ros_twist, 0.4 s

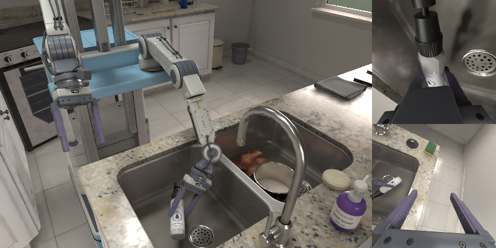R 798 -257 1169, 62 -9 -78, 16 -96 24, 80. L 865 -33 809, 19 -67 -72, 37 72 -58, 44. Camera 1394 -328 1593, -70 44 -56, 53 85 0

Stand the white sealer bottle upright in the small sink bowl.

right_twist: {linear: {x: 0.000, y: 0.000, z: 0.000}, angular: {x: 0.00, y: 0.00, z: 0.00}}
right_gripper: {position: 0.080}
left_twist: {linear: {x: 0.011, y: -0.026, z: 0.031}, angular: {x: -0.42, y: 0.69, z: 0.89}}
left_gripper: {position: 0.034}
